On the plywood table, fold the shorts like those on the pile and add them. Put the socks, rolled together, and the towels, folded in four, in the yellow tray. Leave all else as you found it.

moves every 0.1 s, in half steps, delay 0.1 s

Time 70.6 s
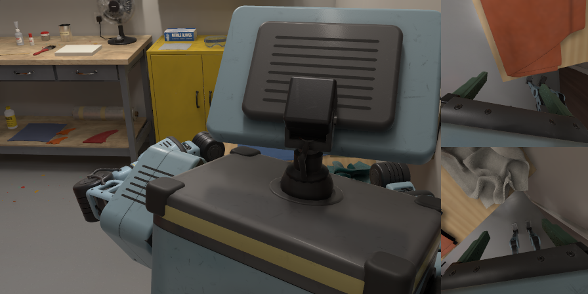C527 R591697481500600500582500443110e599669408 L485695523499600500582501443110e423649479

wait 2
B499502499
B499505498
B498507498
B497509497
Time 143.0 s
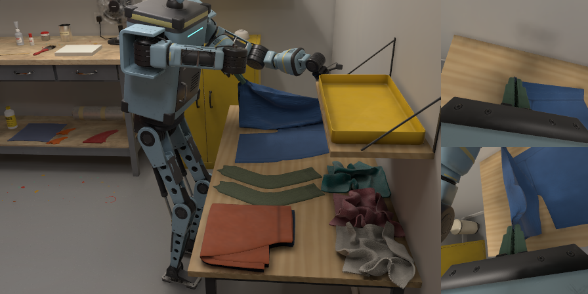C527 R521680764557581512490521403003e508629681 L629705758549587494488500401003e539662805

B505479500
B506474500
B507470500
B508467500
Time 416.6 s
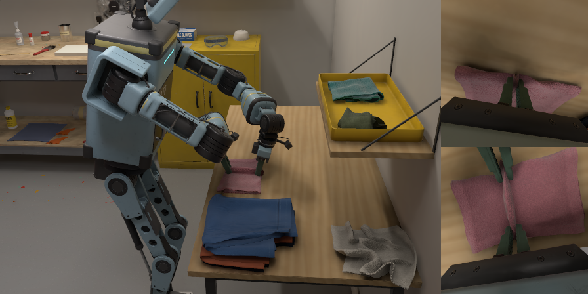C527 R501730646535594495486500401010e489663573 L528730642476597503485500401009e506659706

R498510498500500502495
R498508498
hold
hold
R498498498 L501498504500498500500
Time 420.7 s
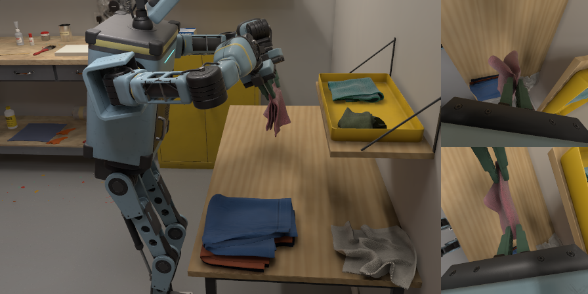C527 R539643627547586520588458478009e486604544 L546643653531586460588458477008e512627743

R514400497496488482500e490458500 L500402500496488482500
R512400497496488482500e488460501 L500402500496488482500
R510406500496488482500e488462503 L500406500496488482500
R508426500496488482500 L502424500496488482500
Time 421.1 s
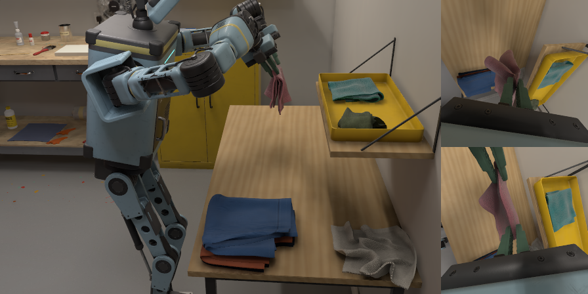C527 R542621627556580523583446486009e483596544 L545621653545580461583446486008e513615741

R506448499496490484500 L502446502496488484500
R504470499497494488500 L502470502497494488500
R502490500 L500490500
hold
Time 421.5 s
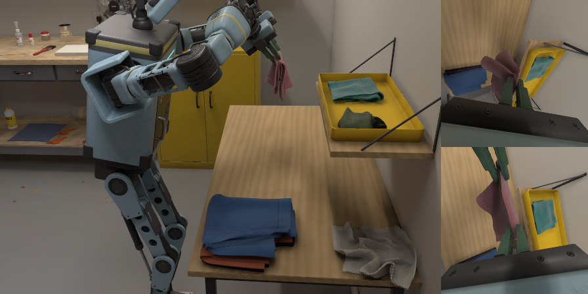C527 R542614626560576524579440491009e482594544 L546614653553576462579440491008e513612740

hold
hold
hold
hold
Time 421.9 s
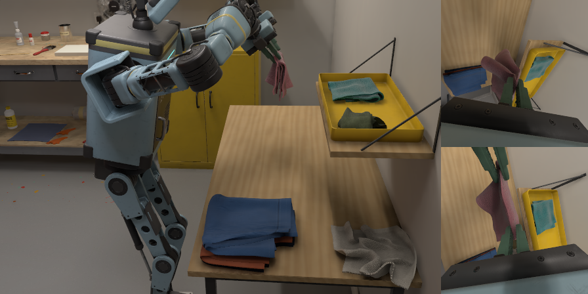C527 R543614626560576524579440491009e482594544 L546614653553576462579440491008e513612740

hold
hold
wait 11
B501497500
B503492500
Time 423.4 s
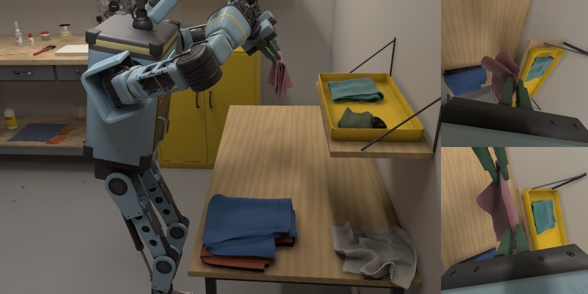C527 R543614626560576524579440491009e483594543 L546614653553576462579440491008e513612739

L502500498 B505486500
L503500495502498500500 B508481500
B510476499
L502500498 B511472499
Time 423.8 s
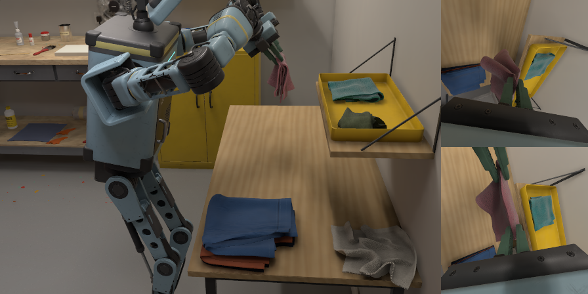C527 R545614618560576524579440491009e485594535 L548614645553576463579440491008e516611731

B512469500
B513467500
B514465499
B514464499
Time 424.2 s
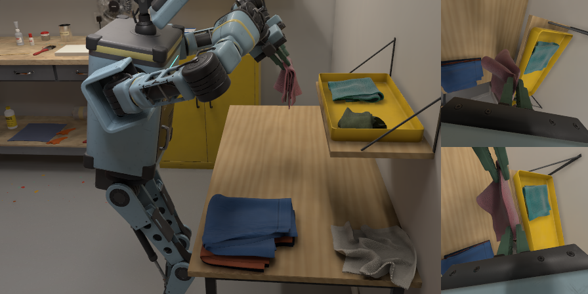C527 R549614603561576524579440491009e488594521 L552614630553576463579440491008e520611716

B515463500
B514464500
B514466499
B513468499
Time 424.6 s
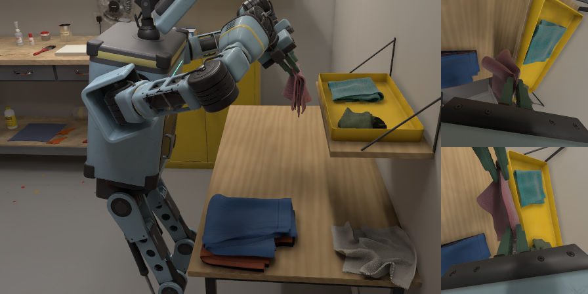C527 R553614586560576524579440491009e493594504 L557614613553576463579440491008e524611700

B511471500
B510475500
B508479499
B506484499
